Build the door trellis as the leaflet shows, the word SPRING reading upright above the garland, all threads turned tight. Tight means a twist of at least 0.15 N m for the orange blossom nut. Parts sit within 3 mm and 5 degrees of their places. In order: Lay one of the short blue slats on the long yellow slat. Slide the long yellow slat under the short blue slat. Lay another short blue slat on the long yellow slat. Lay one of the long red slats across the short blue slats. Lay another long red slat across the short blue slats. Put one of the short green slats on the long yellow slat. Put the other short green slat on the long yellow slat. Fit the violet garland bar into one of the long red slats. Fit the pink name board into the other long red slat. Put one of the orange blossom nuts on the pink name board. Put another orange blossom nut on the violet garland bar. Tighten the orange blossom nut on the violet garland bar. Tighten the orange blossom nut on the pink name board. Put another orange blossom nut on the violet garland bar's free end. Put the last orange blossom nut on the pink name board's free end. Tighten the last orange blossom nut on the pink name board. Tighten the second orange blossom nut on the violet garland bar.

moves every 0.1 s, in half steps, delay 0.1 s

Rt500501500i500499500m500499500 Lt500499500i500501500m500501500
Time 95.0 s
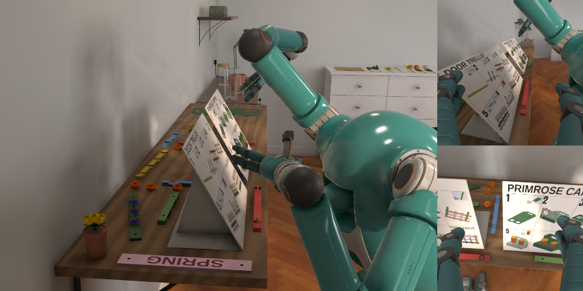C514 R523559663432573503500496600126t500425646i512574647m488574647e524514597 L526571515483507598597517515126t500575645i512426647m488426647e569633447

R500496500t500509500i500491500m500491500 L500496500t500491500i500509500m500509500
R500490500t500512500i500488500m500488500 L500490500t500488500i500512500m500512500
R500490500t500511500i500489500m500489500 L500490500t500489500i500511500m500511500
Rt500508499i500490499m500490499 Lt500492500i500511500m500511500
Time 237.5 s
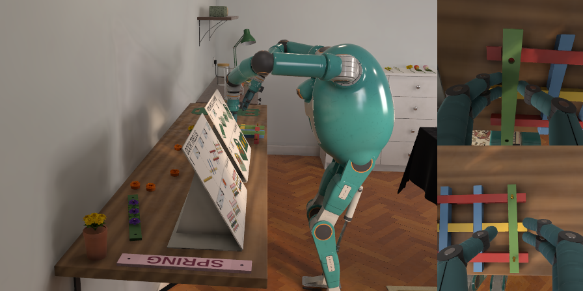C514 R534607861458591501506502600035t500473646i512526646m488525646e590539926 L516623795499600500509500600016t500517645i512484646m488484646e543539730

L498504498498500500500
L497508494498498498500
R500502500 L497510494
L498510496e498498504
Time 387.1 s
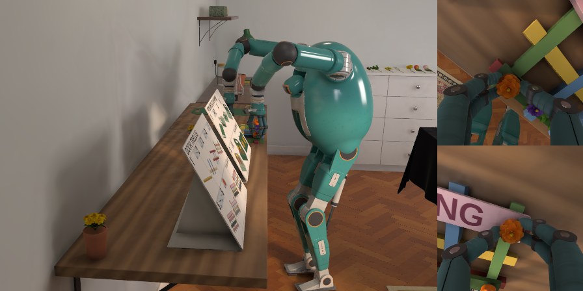C514 R514626862500600500483500599022t500481645i512519646m488519646e534536927 L544626792500600501448499585022t500520645i512481646m488481646e563530730

R498498500498606502500 L502498500500606502500
R500500500500608500500 L502500500498608500500t500486495
R500502500500608500500e499496496 L502502500498608500500
R498500500500606502500t500513496i500490497 L502500500500606500500
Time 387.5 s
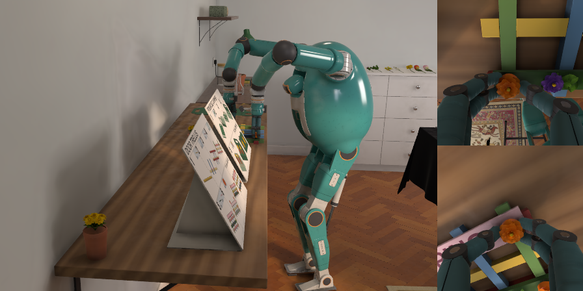C514 R514626862500600500559500581022t500480645i512519646m488519646e534537927 L544626792501600500525500597021t500520645i512481646m488481646e563529731

R498498500500606502500m500490497 L502498500500606500500e499492504
R500500502500608500500 L502500500500608500500
R500500502498608500500t500512495i500491497 L500500500500608500500
R500500500498606502500t500511496m500491497e500496500 L500500500500606500500e499494504
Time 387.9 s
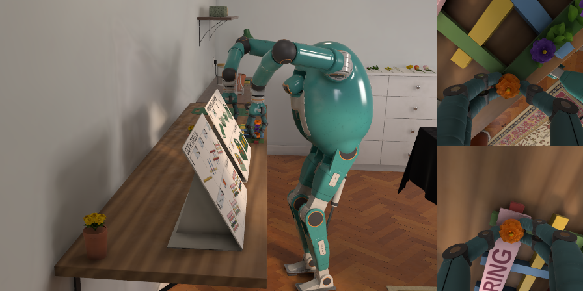C514 R513626863500600500599500513022t500480645i512519646m488519646e534536926 L544626792501600500587499549021t500519645i512481646m488481646e563528731

R500498500500606502500i500492497 L500498498500606500500
R502498500500606500500 L500498498500608500500
R502500502500606500500 L500500498500606500500e500494502
R500500502500608500500 L500500500500606500500
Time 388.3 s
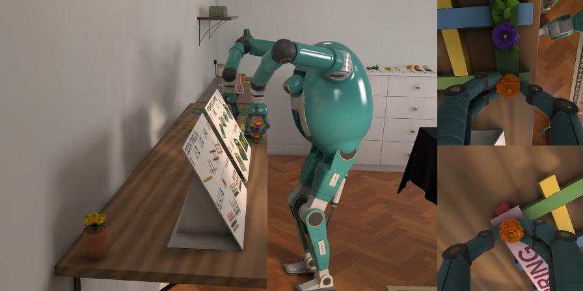C514 R514625863500600500579500438022t500480645i512519646m488519646e534536927 L544626791501600499596499471021t500519645i512481646m488481646e563528731

R500500502500608500500e500494498 L500500500500608500500
R502500500500598500500 L500500500500598502500
R502498500500562502500 L500500498500562502500
R500500500500522500500 L500500500500522500500
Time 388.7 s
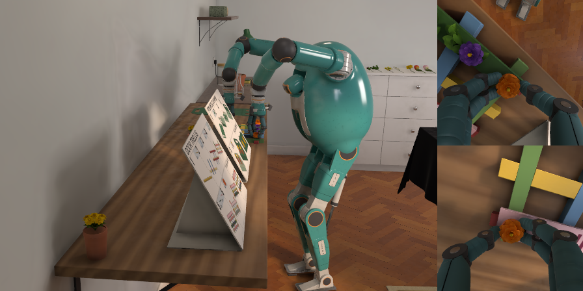C514 R514626863500600501516501401022t500480645i512519646m488519646e534535926 L544626791499600499551500414021t500519645i512481646m488481646e563527732

L500498500
R500500500500500500500
hold
hold
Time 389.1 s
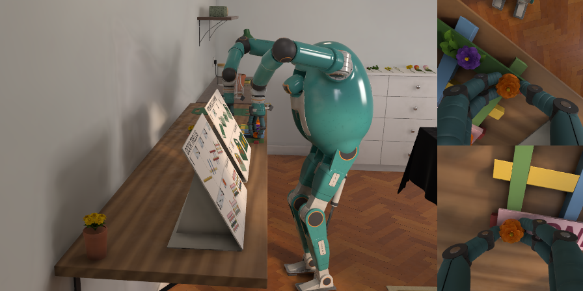C514 R514626863500600501511501401022t500480645i512520646m488519646e534536927 L544626791500600499547500412021t500519645i512481646m488481646e563527732

R500498500500498500500t500509497i500493498m500493498 L500498500t500490497i500508498m500507498
R500496500t500503499i500498499m500498499 L500496500500498500500t500497499i500503499m500503499
R500496500500498500500t500499500i500501500m500501500 L500496500500496500500t500501500i500499500m500499500
R500498500500498500500t500498500i500502500m500502500 Lt500502500i500498500m500498500
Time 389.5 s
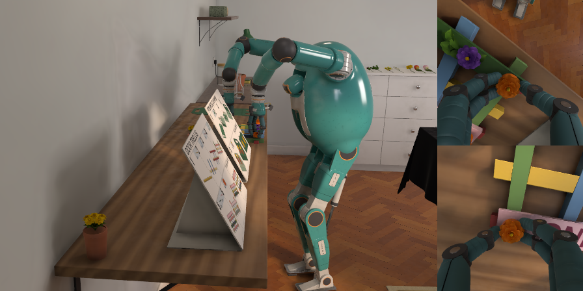C514 R514625863500600501512501401024t500480646i512520646m488520647e534536927 L544626791500600499548499412023t500520645i512480647m488480647e563527732

R500498500500496500500t500497500i500503500m500503500 L500500500500498500500t500503500i500497500m500497500
R500498500500490500500t500496500i500504500m500504500 L500500500500492500500t500504500i500496500m500496500
R500500500500458500500t500494500i500506500m500505500 L500500500500464500500t500506500i500495500m500495500
R500500500500422498500i500504500 L500500500500434500500e498498502
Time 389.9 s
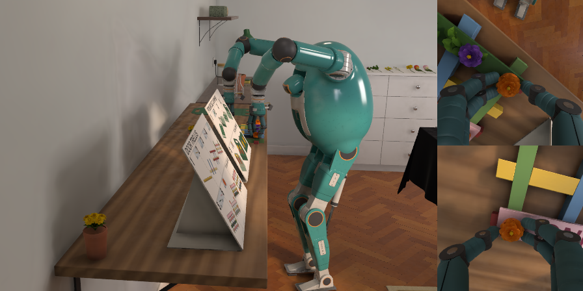C514 R514625863500600500520500402031t500476646i512524647m488524647e534535927 L544626791500600499554499416031t500524645i512476647m488477647e563527732

R500500500500402498500i500502500 L500500500500416500500
R500500500500396500500e500496498 L502500500502410500500
R500500500500394500500 L500498500502410502500
R500498498500394498500 L500500500500410500500
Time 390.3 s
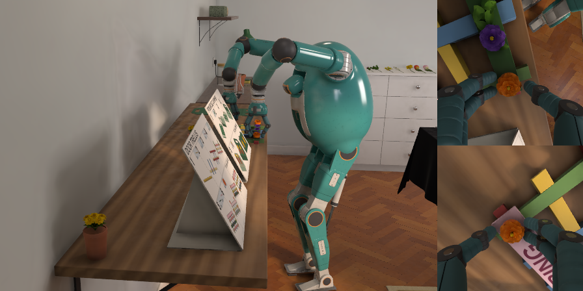C514 R514625863500600500581500441038t500472646i512527647m488527647e534536927 L544626791500600499593500464038t500528645i512473647m488473647e563527731

R502502500502396498500 L500502500500410500500e498502500
R500500500500394500500 L500500500500410500500
R500500500500394500500 L500500500502410500500
R500500500500394498500e500496498 L500500500502408502500e500502498
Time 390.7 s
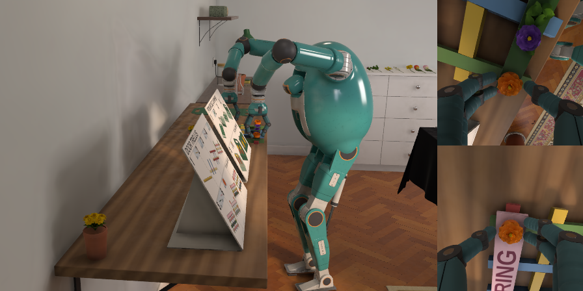C514 R514625863500600500598500517038t500472646i512527647m488527647e534536927 L544626791500600499595500531038t500528645i512473647m488473647e563528731

R500500500500396498500 L500500500500410500500
R500500500500396500500 L500500500500410500500
R500500502500396500500 L500500500500410500500
R500498500500394498500 L500498500500410500500e500500500
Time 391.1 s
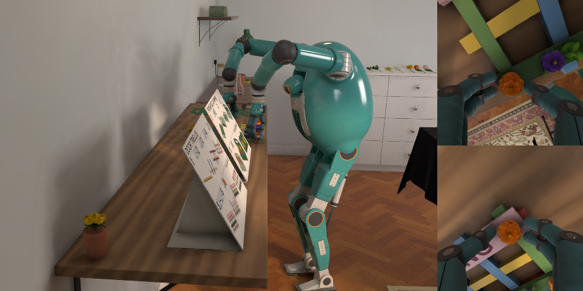C514 R514625863500600500557500582038t500472646i512527647m488527647e534536927 L544626791500600499554501584038t500528645i512473647m488473647e563529730

R500500500502394498500 L500500500500410502500
R500500500502394500500e499496496 L500500500500410502500
R500500500500394498500 L500500500502410500500
R500500500500396498500 L500500500502410500500e502502498
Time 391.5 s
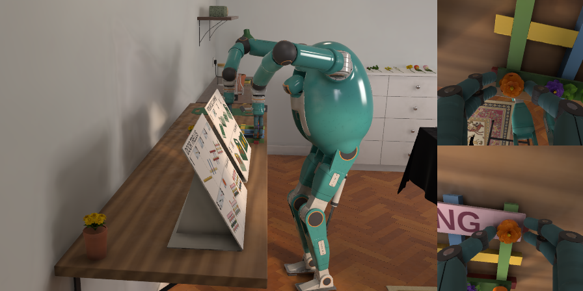C514 R514625863500600501480499598038t500472646i512527647m488527647e534536927 L544626791500600499488501599038t500528645i512473647m488473647e563529730

R500500500500396498500 L500500500500410500500
R500500500500394500500 L498500500500408500500
R500502500500394498500 L500502500500410500500
R500500500500394498500e498496500 L500500500500410502500e500500500
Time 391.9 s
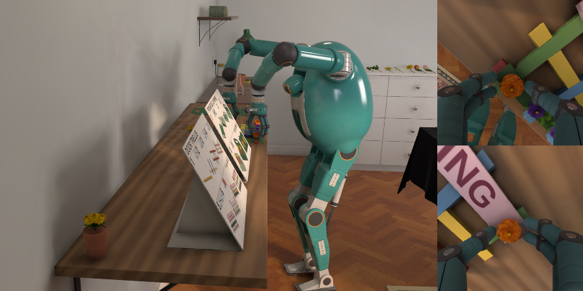C514 R514625863500600501416500554038t500472646i512527647m488527647e534536927 L544626791500600499428501569038t500528645i512473647m488473647e563530730

R500500500500396498500 L500498500500410502500
R500500500500394500500 L500500500502408500500
R500500500500394500500 L500500500502410500500e501504496
R500500500500394498500 L500500500500410500500
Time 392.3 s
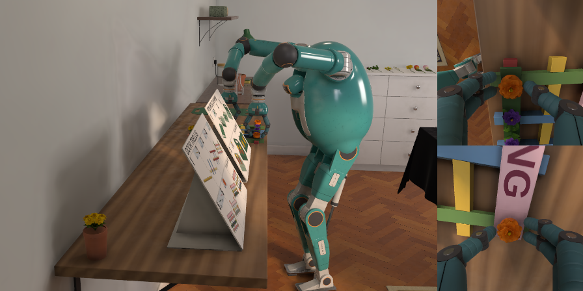C514 R514625863500600501402500478038t500472646i512527647m488527647e534537927 L544626791500600499400500508038t500528645i512473647m488473647e564532729

R500500500500394498500e500496498 L500500500500410500500
R500498500500402498500 L500500500502416500500
R500498500500438500500 L500500500500446500500
R500502500500478500500
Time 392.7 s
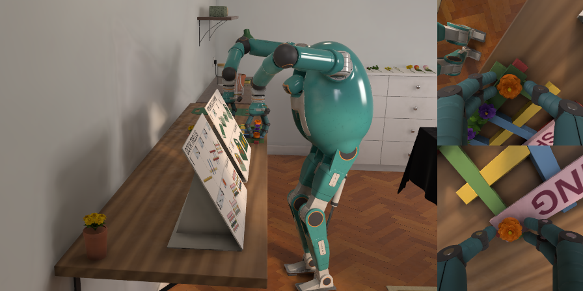C514 R514625863500600500442500418038t500472646i512527647m488527647e534536927 L544626791500600499415499448038t500528645i512473647m488473647e564532728

L500500500500498500500
R500500500
Rt500505500i500496500m500496500 Lt500496500i500505500m500505500
R502502502500502500500t500512500i500488500m500489500 L500500500t500489500i500511500m500511500
Rt500508498i500495499m500494499 L498500500500502500500t500494499i500506499m500505499
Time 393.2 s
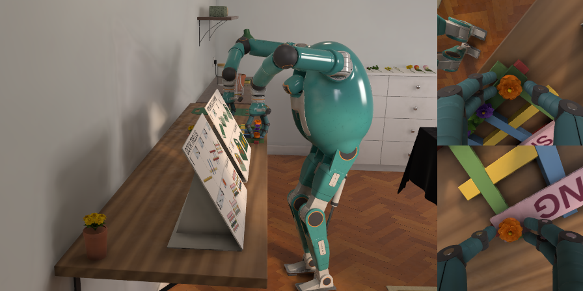C514 R514625863500600500446500416037t500472646i512526647m488526647e534536927 L544626791500600499416499445036t500527645i512474647m488474647e564533728

R502502502500504500500t500503500i500498500m500497500 Lt500498500m500503499
R502502502t500505498i500496499m500496499 L498502500500502500500t500496499i500504499m500505499
R502502502500502500500t500516494i500486496m500488496 L498502500500504500500t500484495i500512496m500514496
R500502502500508500500t500525488i500479492m500480492 L500500500500508500500t500475489i500520493m500521492
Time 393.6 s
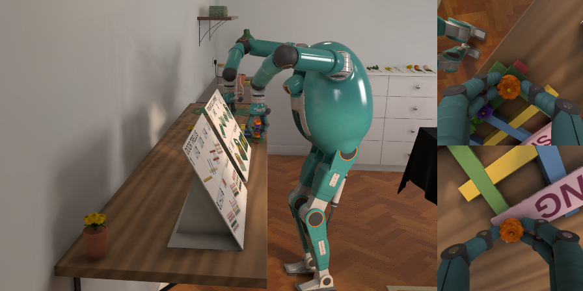C514 R514625863500600500444500417026t500479645i512522647m488521647e534537928 L544626791500600499416499446025t500522645i512480646m488479647e564533728

R500500500500540500500t500528487i500476491m500478491 L500500500500532500500t500475489m500521492
R500498500500576500500t500521491i500481493m500483494 L500500500500558500500t500482492i500513495m500516494e499492504
R500498500500594500500t500518493i500484495m500485495 L500498500500572500500t500483493m500515495
R500500498500598500500e498496498 L500498502500576502500
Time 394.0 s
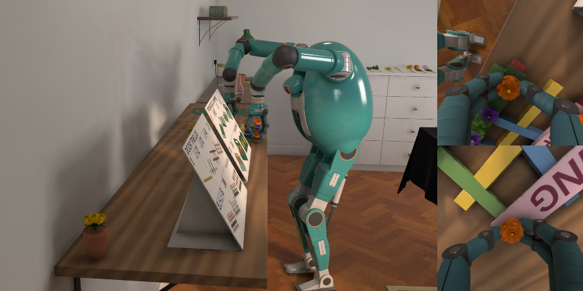C514 R514626864500600500422501438021t500482644i512520646m488518646e534537928 L544626791500600499405500468021t500520645i512483646m488481646e564532729

R500500498500598500500 L500500502500578502500i500512496
R500498498500600502500 L500500500500580500500e500492502
R500498498500600502500 L500498500500580500500
R500500500498600502500m500486496 L502498500500580500500
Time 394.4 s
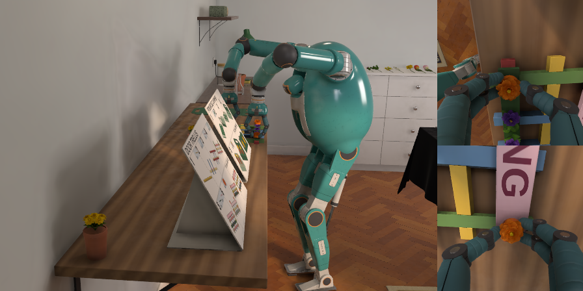C514 R514625863501600501400501507021t500481645i512520646m488518646e534537927 L544626791499600500403499526021t500520645i512483646m488481646e563531729

R500500500498600500500e500498500 L502500500500578500500
R500500500500600500500 L502500500500578500500
R498500498500600502500t500517493i500485494m500487495 L500500500500580500500e499492504
R498500500500600502500 L500500500500580500500
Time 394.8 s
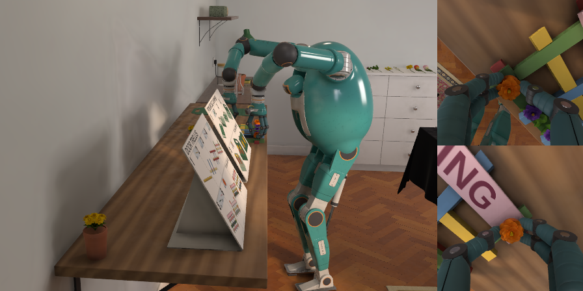C514 R514626863501600500432501574021t500481645i512520647m488518646e534537927 L544626791499600500435499576021t500520645i512483646m488481646e563531729

R500500500500600500500i500486495 L500498502500578502500
R500500500500602500500t500517494m500488496e500496498 L502500500500578502500
R498498500500602502500 L502498500500580500500
R498500500500600502500 L502498500500580500500
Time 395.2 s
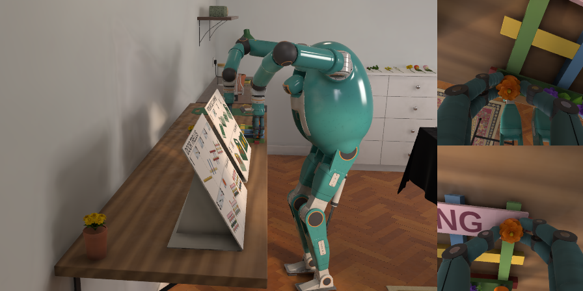C514 R514626863501600500501500600021t500481645i512520646m488518646e534537927 L544626792499600501489499599021t500520645i512483646m488481646e563530730

R500502502500598500500 L502500498500578500500e500494500
R500500502500600500500e500496500 L502500498500580500500
R500498502500602500500 L502500498500580500500t500482493i500513495
R500498502500594500500t500519492i500485494m500487495 L500498500500574500500t500483493m500514495
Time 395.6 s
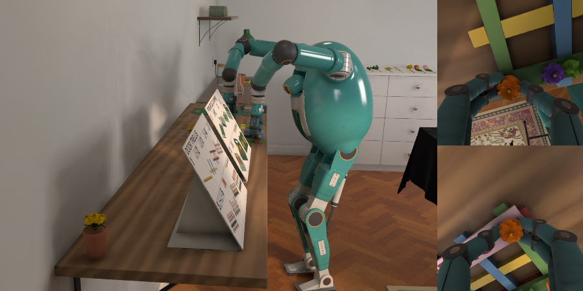C514 R514626863500600499569500572021t500480645i512520646m488518646e534537927 L544626792500600501547499588021t500520645i512483646m488481646e563529730

R498500502500558500500t500517493i500486495m500488496 L500500500500546500500
R498500502500522502500t500516494i500487495
hold
hold
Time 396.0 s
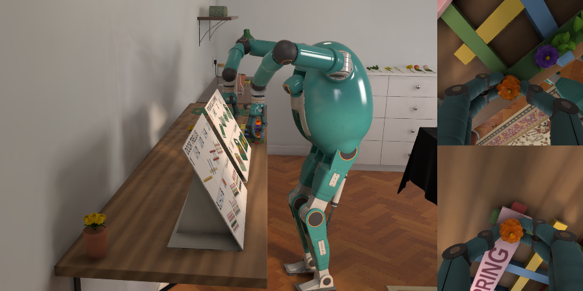C514 R513626863499600499594501534021t500481645i512520646m488518646e535537928 L544626792500600501575499566021t500520645i512483646m488481646e563529730

R500498500500544500500t500519492i500484494m500486495 L502498500500544500500
R498498502500588500500t500521491i500483493m500484494e499494496 L502498500500590500500e497492504
R498498502500604500500t500520492i500484494m500485495 L500498500500604500500
R498498502500606500500t500515494i500487495m500489496 L500498498500604500500
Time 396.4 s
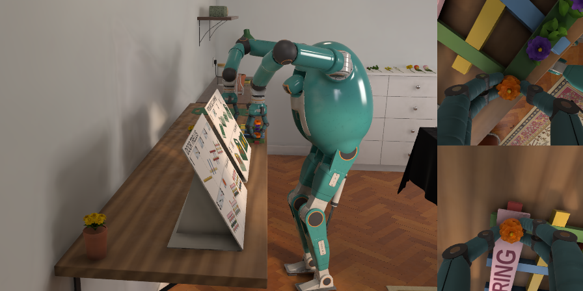C514 R513626863499600499600501502021t500481645i512520646m488518646e534536928 L545626792500600501592499538021t500520645i512483646m488481646e563528730

R500498502500606500500 L502498498500606500500e499494504
R500498502500598500500t500517493i500485494m500487495 L502500500500600502500t500481492i500515495m500516495
R500498502500562500500t500519492i500483494m500485495 L502500502500562502500t500479490i500517493m500518493
R498500500t500522491i500481493m500483494 L502500500500522500500t500476489i500519492m500520492
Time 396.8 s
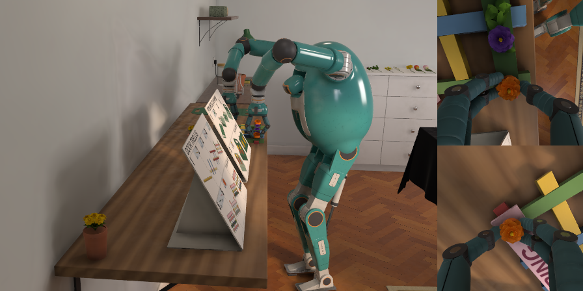C514 R513626864499600500573501432021t500481645i512520646m488518646e534537928 L545626791501600501593500464021t500520645i512483646m488481646e563527731

Rt500522490 Lt500477489
Rm500484494 L500498500500502500500
Rt500521491
R500498500500508500500
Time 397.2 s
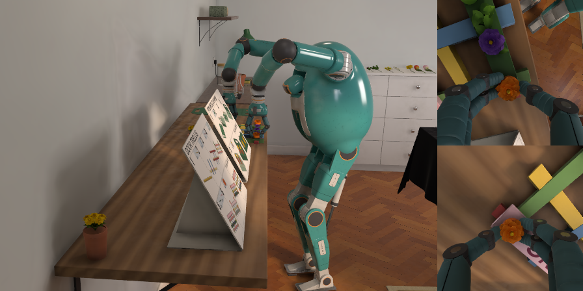C514 R513626864500600500567501425020t500482645i512520646m488518646e534537928 L545626791501600500589500455020t500519644i512483646m488481646e563528731

R500498500500538500500e500492498
R500498502500562502500
R500498502500548502500
R500500500500520500500t500519492i500486495m500486495
